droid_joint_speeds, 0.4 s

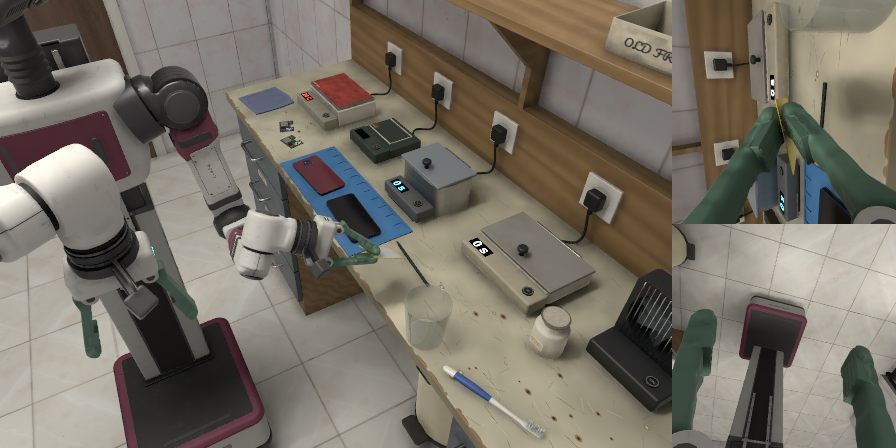R joints 103 0 20 -158 115 -152, 525 51 325, 0 0 -100, 0 -100 0, 100. L joints 5 8 113 -52 -89 -9, 391 442 136, 32 85 -42, 22 -50 -84, 0. Torso joints 740. Camera 974 121 808, -68 30 -67, 44 90 -5

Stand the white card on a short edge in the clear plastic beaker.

[0.01, 0.00, -0.02, 0.00, -0.01, -0.01, 0.00, 0.10, 0.79, 0.57, 1.39, -0.55, 0.69, 1.00, 0.000]
